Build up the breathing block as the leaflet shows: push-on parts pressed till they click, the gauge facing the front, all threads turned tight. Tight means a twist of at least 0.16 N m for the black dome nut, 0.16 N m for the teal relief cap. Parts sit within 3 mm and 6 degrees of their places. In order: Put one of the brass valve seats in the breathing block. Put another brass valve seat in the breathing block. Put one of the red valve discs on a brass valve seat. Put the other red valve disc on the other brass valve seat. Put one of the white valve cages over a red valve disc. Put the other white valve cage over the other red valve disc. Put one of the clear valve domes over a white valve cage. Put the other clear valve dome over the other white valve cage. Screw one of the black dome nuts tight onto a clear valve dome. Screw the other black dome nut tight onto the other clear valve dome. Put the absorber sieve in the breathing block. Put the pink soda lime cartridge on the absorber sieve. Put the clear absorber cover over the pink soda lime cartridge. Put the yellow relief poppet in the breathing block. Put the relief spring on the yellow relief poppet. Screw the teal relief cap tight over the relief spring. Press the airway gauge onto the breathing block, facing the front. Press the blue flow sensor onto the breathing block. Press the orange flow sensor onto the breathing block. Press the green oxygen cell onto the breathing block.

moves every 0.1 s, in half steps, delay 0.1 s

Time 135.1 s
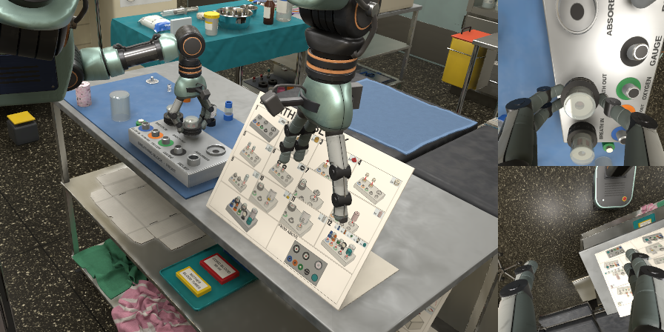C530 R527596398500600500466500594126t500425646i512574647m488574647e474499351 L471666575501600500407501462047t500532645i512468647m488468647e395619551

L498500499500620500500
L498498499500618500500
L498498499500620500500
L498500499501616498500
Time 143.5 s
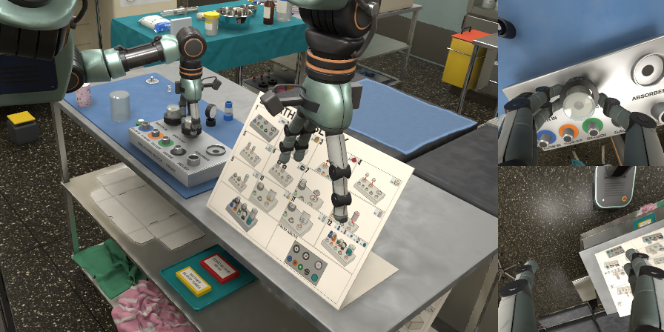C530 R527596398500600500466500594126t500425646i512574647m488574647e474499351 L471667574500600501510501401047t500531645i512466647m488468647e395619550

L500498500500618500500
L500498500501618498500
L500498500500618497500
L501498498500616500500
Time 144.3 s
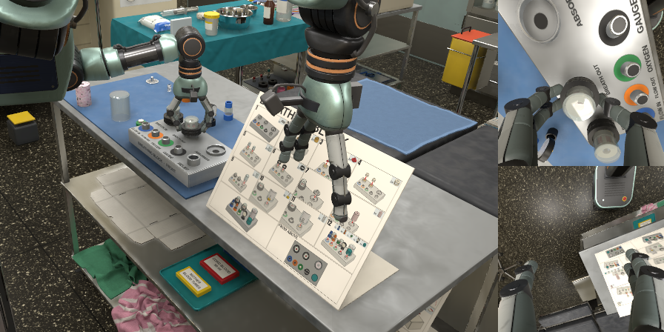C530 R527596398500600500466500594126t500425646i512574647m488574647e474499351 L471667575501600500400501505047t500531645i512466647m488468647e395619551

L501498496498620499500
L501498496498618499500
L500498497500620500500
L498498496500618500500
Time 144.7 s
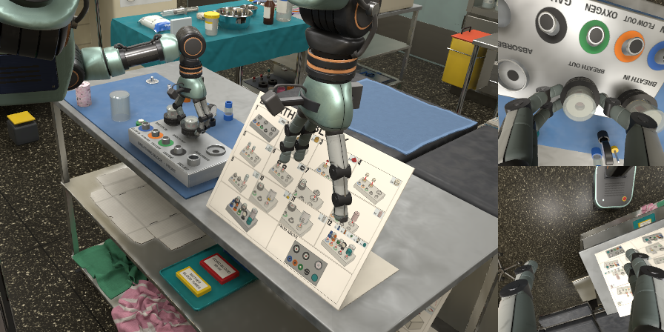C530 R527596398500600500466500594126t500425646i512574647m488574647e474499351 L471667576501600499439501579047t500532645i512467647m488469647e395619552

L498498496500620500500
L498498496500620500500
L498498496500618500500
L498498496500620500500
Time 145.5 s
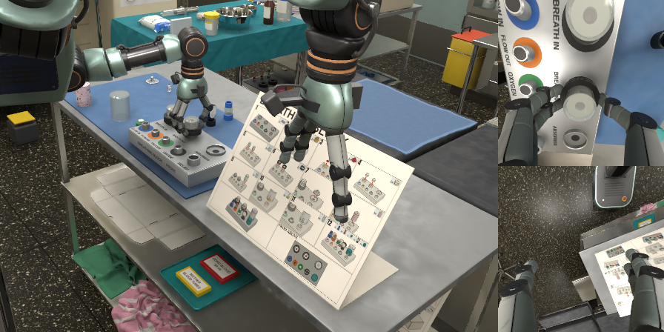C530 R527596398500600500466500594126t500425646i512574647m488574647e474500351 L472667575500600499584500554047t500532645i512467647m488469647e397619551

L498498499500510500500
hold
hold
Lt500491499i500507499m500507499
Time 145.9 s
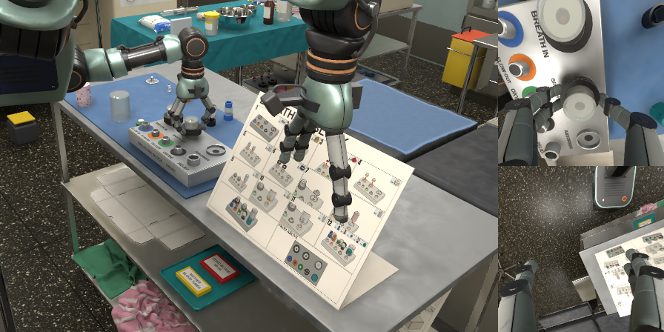C530 R527596398500600500466500594126t500425646i512574647m488574647e474499351 L472667575500600499589501546049t500533646i512466647m488468647e397619550

Lt500501500i500501500m500501500
L497498500t500501500i500499500m500498500
Lt500502500i500497500m500497500
Lt500503500i500496500m500496500
Lt500505500i500495500m500495500
Li500498500
hold
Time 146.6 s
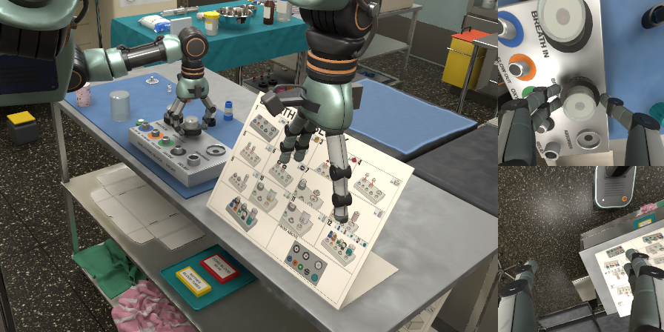C530 R527596398500600500466500594126t500425646i512574647m488574647e474499351 L472667575500600499589501546059t500538645i512461647m488463647e397619551

L497498500500480500500
L497498500500446500500
L497498500500414500500
L497498500500394500500
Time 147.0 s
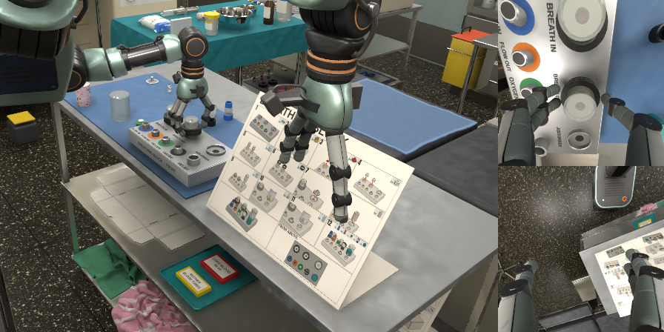C530 R527596398500600500466500594126t500425646i512574647m488574647e474499351 L471667575500600499567501574060t500539645i512461647m488462647e397619551

L497498500500386500500
L496498502500382500500
L496498502500380500500
L497498500498380499500
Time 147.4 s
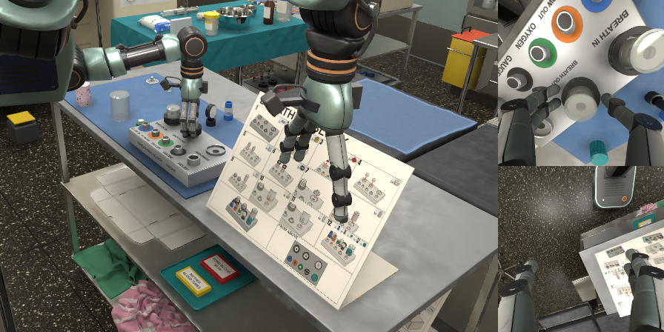C530 R527596398500600500466500594126t500425646i512574647m488574647e474499351 L471667575500600499488501599060t500539645i512461647m488462647e396619551

L496500499498384499500
L496500499500384500500
L497498498500382500500
L497498498500378500500
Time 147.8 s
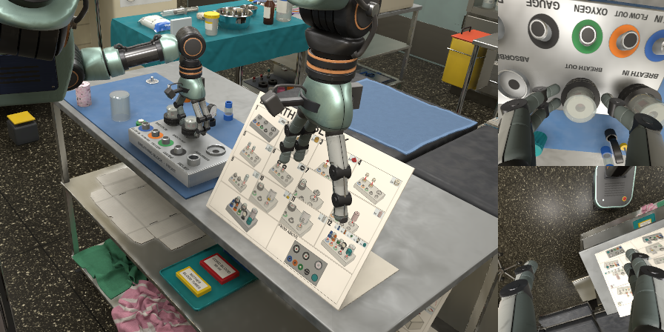C530 R527596398500600500466500594126t500425646i512574647m488574647e474499351 L471667575502600500417501556060t500539645i512461647m488462647e395619551

L497498498498382499500
L497498498498384499500
L498498499500380500500
L498498499499380502500
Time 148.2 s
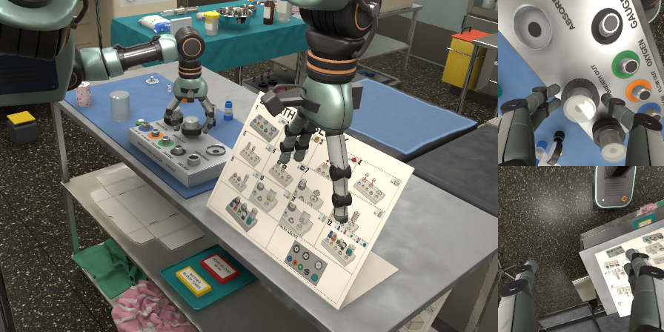C530 R527596398500600500466500594126t500425646i512574647m488574647e474499351 L471667575501600501403502474060t500539645i512461647m488462647e395619551

L498498499498380499500
L498500499498382499500
L498500499500382500500
L498498499500382500500
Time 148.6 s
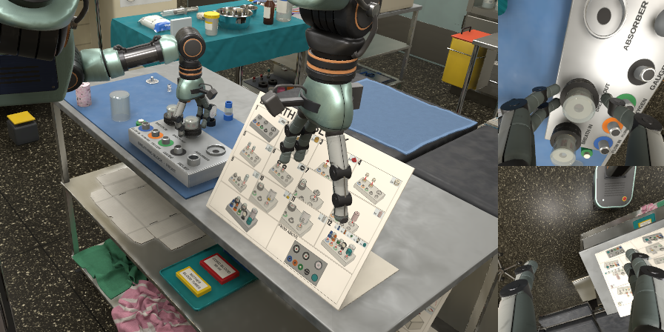C530 R527596398500600500466500594126t500425646i512574647m488574647e474499351 L471667574501600501457501410060t500539645i512461647m488462647e395619550

L498498499500380500500
L501498498500382500500
L501498498498380499500
L500498500498382499500
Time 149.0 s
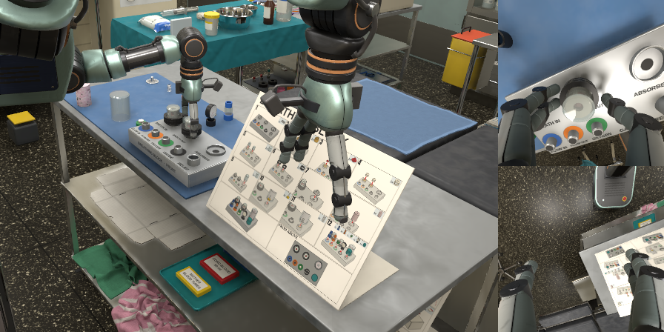C530 R527596398500600500466500594126t500425646i512574647m488574647e474499351 L471667574500600501541501409060t500539645i512461647m488462647e396619550

L499500502500380500500
L499498502500384500500
L498498499500388500500
L499498502500394500500
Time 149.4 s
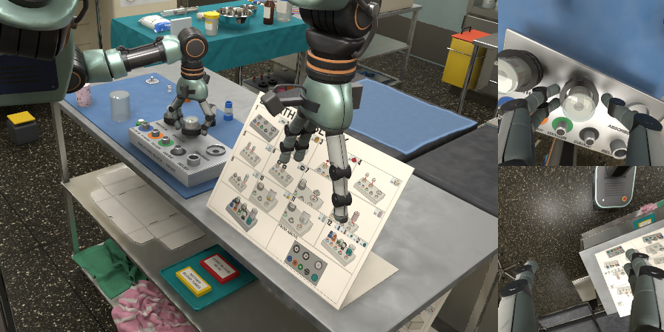C530 R527596398500600500466500594126t500425646i512574647m488574647e474499351 L471667574499600500596501471060t500539645i512461647m488462647e397619550

L499498502498424499500
L499498502498462499500
hold
hold
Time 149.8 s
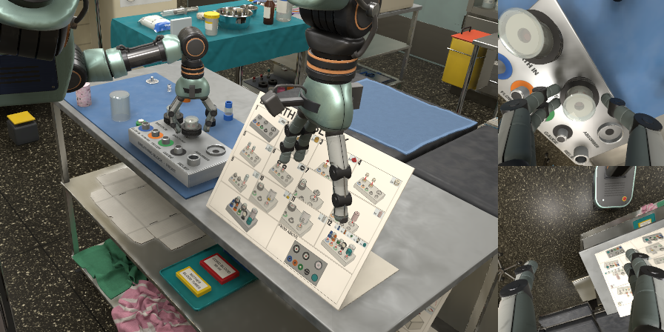C530 R527596398500600500466500594126t500425646i512574647m488574647e474499351 L472667575500600499600500506060t500539645i512461647m488462647e397619550

Lt500496500i500504500m500504500
Lt500495500i500505500m500505500
Lt500495500i500505500m500505500
Lt500495500i500505500m500505500
Lt500495500i500500499m500506500
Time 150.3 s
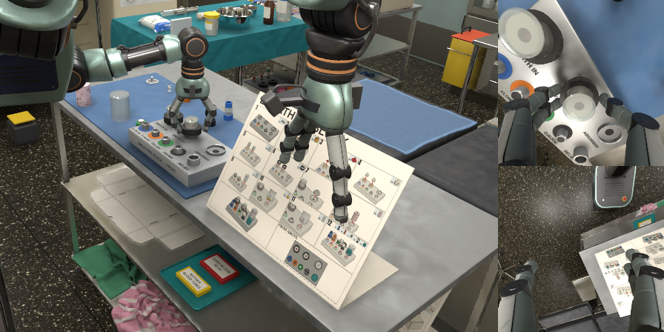C530 R527596398500600500466500594126t500425646i512574647m488574647e474499351 L472667575500600499600500506052t500534646i512465647m488466647e397619550

L498498499t500495500m500501500
Lt500495499i500505499m500504499
Lt500489497i500511498m500510497
L497498500500506500500t500484495i500516497m500515496
L498498499500536500500m500514497
L498498499502570501500t500484496i500515498
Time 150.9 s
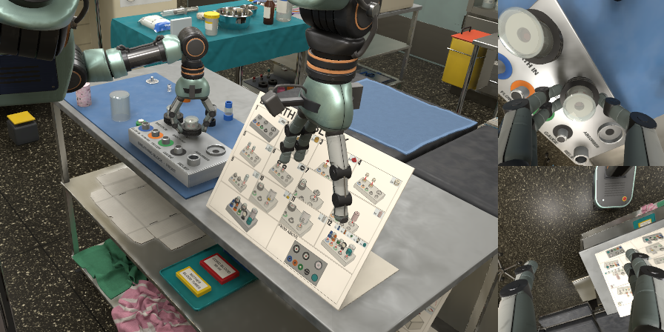C530 R527596398500600500466500594126t500425646i512574647m488574647e474499351 L472667575500600499600500501047t500531645i512466646m488468646e397619550

L498498499503598500500
L498498499501612498500
L497498500500618500500
L497498500500618500500
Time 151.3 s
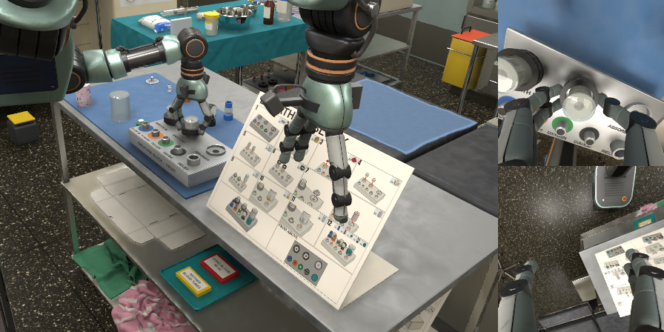C530 R527596398500600500466500594126t500425646i512574647m488574647e474499351 L471667574500600501577501436047t500531645i512466647m488468646e396619550

L498498499500620500500
L498498499500620500500
L498498499500620500500
L498498499498620499500
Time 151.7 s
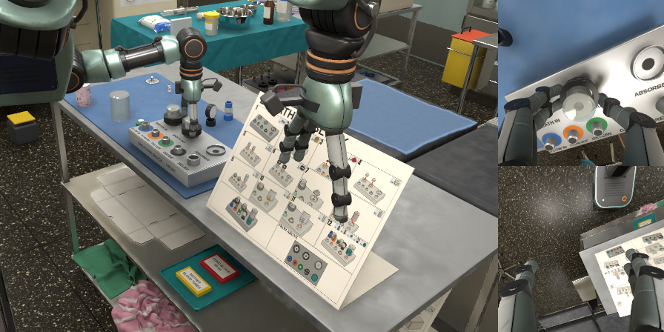C530 R527596398500600500466500594126t500425646i512574647m488574647e474499352 L471667574500600501501501400047t500531645i512466647m488468646e396619550

L500498500498620499500
L500498500501620498500
L500498500501618498500
L501498498500618500500
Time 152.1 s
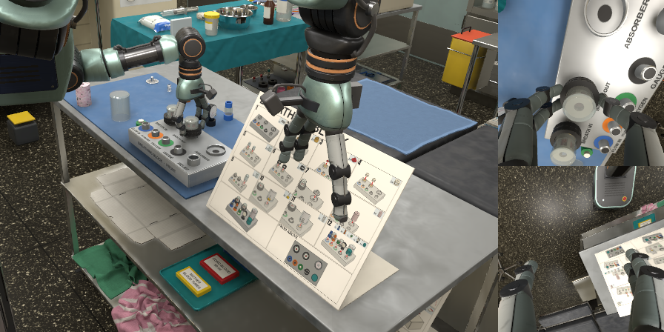C530 R527596398500600500466500594126t500425646i512574647m488574647e474499351 L470667575501600501424502435047t500531645i512466647m488468646e394619551

L501498498500618500500
L500498497500618500500
L500498497500620500500
L500498497500618500500
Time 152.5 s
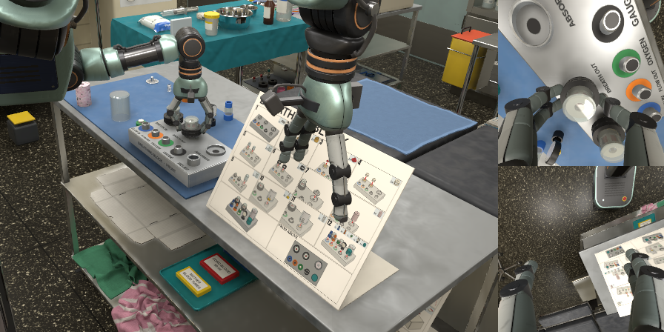C530 R527596398500600500466500594126t500425646i512574647m488574647e474499351 L471667575501600500401501516047t500532645i512467647m488469646e395619551

L500498497500618500500
L500498497500620500500
L500498497500620500500
L498498496500618500500
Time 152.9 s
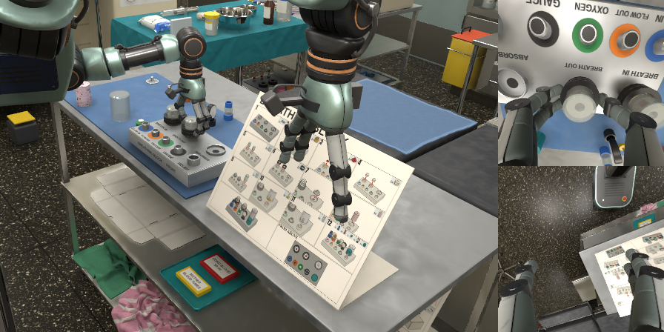C530 R527596398500600500466500594126t500425646i512574647m488574647e474499351 L471667576501600500448501585047t500532645i512467647m488469646e396619551

L498498496500620500500
L498498496500618500500
L498498496500618500500
L498498496500616500500
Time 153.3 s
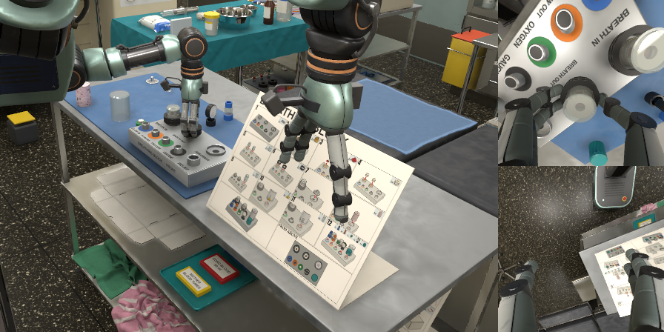C530 R527596398500600500466500594126t500425646i512574647m488574647e474500351 L472667575500600499532501595047t500532645i512467647m488469646e396619551

L497498498500608500500
L498498499500596500500
L498498499500558500500
hold
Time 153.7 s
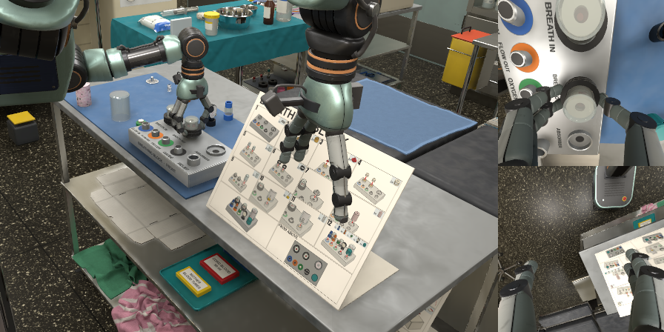C530 R527596398500600500466500594126t500425646i512574647m488574647e474500351 L472667575499600499587501549047t500532645i512467647m488469646e397619550

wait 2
Lt500491498i500507499m500506499
Lt500501500i500501500m500501500
Lt500502500i500499500m500499500
Lt500503500i500497500m500497500
Lt500503500i500496500m500496500
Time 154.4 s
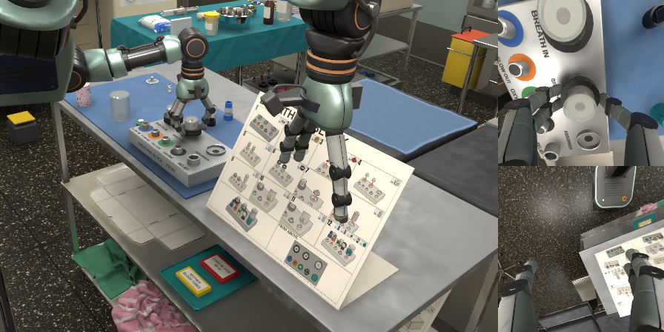C530 R527596398500600500466500594126t500425646i512574647m488574647e474499351 L472667575499600499589501547051t500534646i512465647m488467647e397619550

Lt500505500i500495500m500495500
Lt500504500i500498500
hold
L497498500500482500500
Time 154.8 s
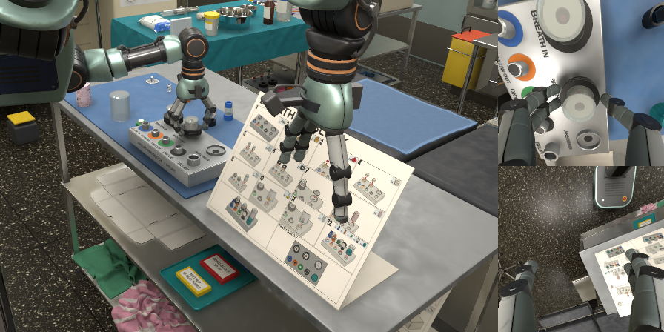C530 R527596398500600500466500594126t500425646i512574647m488574647e474499351 L472667575499600499588501547059t500539646i512462647m488463647e397619550

L497498500500448500500
L497500500500416500500
L497500500500394500500
L496498502500386500500
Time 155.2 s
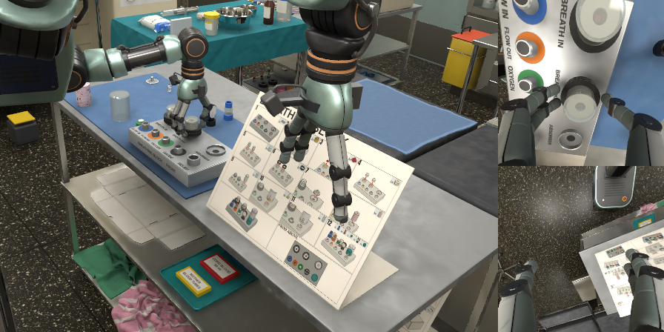C530 R527596398500600500466500594126t500425646i512574647m488574647e474499351 L472667575500600499551501586060t500539645i512462647m488462647e397619551

L496498502500386500500
L496498499498384499500
L496498499498384499500
L496498499500384500500
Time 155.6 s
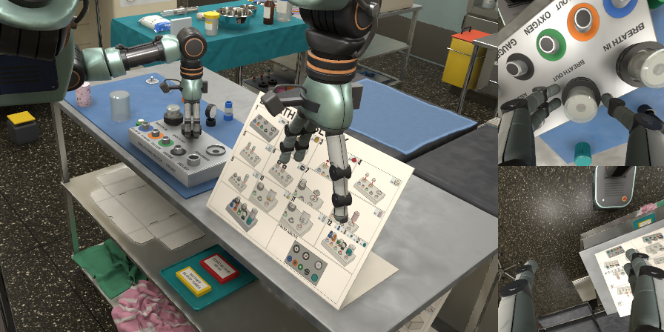C530 R527596398500600500466500594126t500425646i512574647m488574647e474499351 L471667575501600499479501598060t500539645i512462647m488462647e396619551

L496500499500384500500
L496500499500386500500
L497498500500398500500
L498498499500426500500
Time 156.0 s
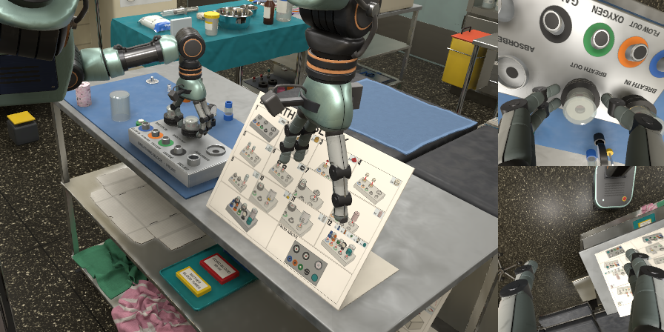C530 R527596398500600500466500594126t500425646i512574647m488574647e474499351 L471667575501600500410501543060t500539645i512462647m488462647e395619551

L498498499498464499500
hold
hold
hold
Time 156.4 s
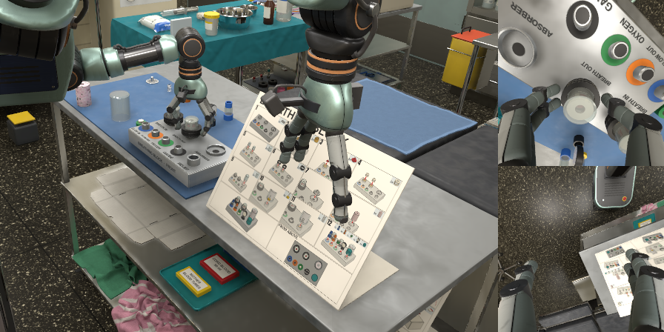C530 R527596398500600500466500594126t500425646i512574647m488574647e474499351 L471667575502600500404502528060t500539645i512462647m488462647e394619551

Lt500495500i500505500m500505500
hold
Lt500495500i500505500m500505500
Lt500495500i500505500m500505500
Lt500500499i500505500m500501500
Li500505500
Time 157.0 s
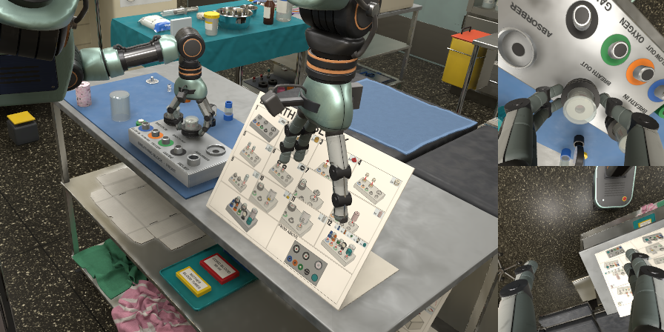C530 R527596398500600500466500594126t500425646i512574647m488574647e474499351 L471667575502600500404502529051t500535645i512468647m488467647e394619551

Lt500494499i500504499m500504499
Lt500484497i500509498m500511498
Lt500476494i500515496m500517496
Lt500476493i500517495m500518495
L500498500500518500500t500476493i500518495m500519495
L500498500500548500500
L499498502500576500500
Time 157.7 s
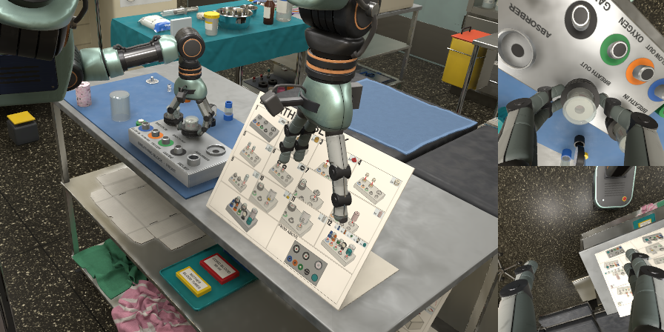C530 R527596398500600500466500594126t500425646i512574647m488574647e474499351 L471668575501600499407502538047t500532645i512469646m488468646e395619551

L499498502501594498500
L500498500501604498500
L502498501501608498500
L503498500500608500500
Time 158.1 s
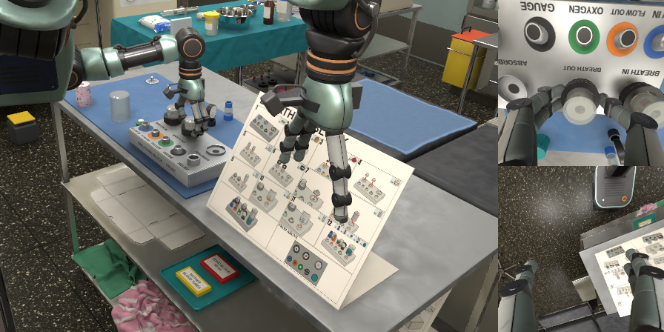C530 R527596398500600500466500594126t500425646i512574647m488574647e474499351 L471668575501600499452501588047t500532645i512469646m488468646e395619551

L503498500502608501500
L501498498501602498500
L502498497501596498500
L498498499500570500500
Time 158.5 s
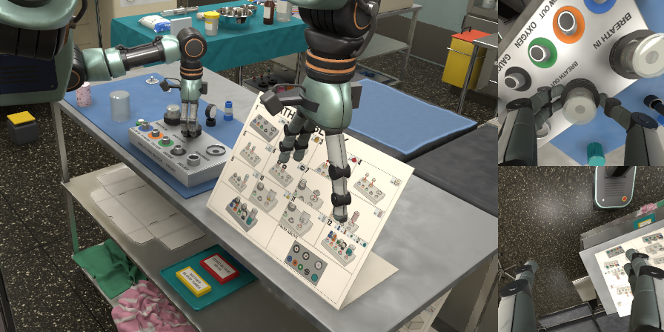C530 R527596398500600500466500594126t500425646i512574647m488574647e474499352 L471667575501600499517501599047t500532645i512468646m488469646e396619551

L492498501500536503500i500522495m500514497
L488498504
Li500524494m500511497
hold
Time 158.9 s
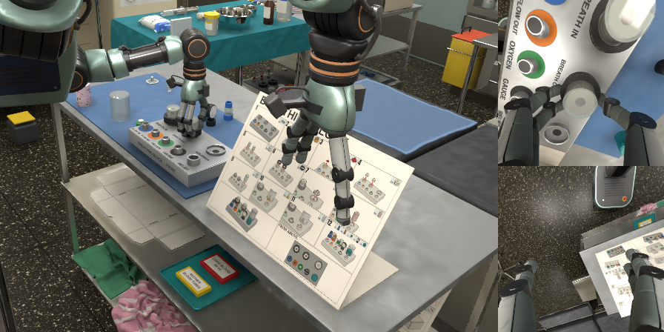C530 R528596397499600500466500594126t500425646i512574647m488574647e474500351 L473667574501600499547501588044t500531645i512466647m488474646e397619550

Lt500489498i500512498m500505499
Lt500499500i500500501m500501500
Lt500501500i500499500m500499500
Lt500502500i500498500m500498500
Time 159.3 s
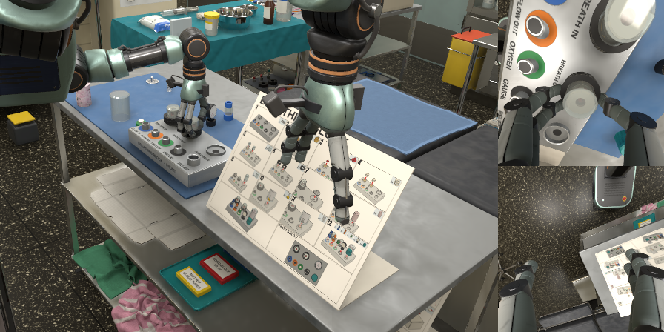C530 R528596397500600500466500594126t500425646i512574647m488574647e474500351 L473667574501600499547501588047t500532646i512465647m488472646e397619550

Lt500503499i500497499m500497499
Lt500505500i500495500m500492500
Lt500505500i500497500m500492500
Lt500503500i500500499m500493500
